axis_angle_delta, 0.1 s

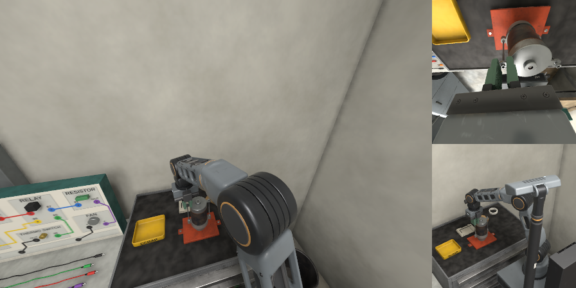R 469 152 179, -1 0 -100, 13 -99 0, 13. Base. Camera 29 143 673, 86 -23 -46, -25 -97 0

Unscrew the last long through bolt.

position: 0.0 0.0 0.0; rotation: 0.00 0.00 -1.00 6.7; gripper: 2.2
base: 0.0 0.0 0.0
